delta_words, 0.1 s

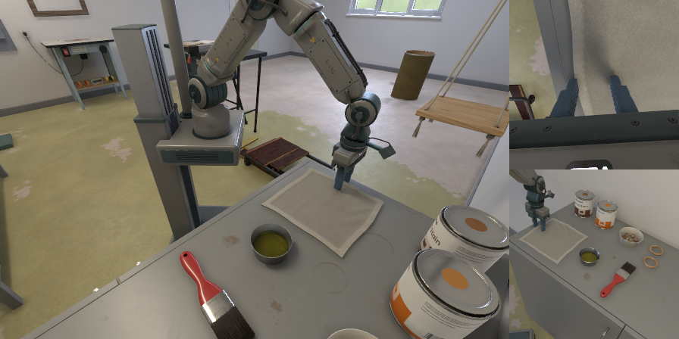R 256 439 536, -1 100 0, -70 0 -71, 42. Camera 460, -1 59 81, 100 1 0

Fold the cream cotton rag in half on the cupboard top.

R right 1 down 10 away 1 tipaway 0
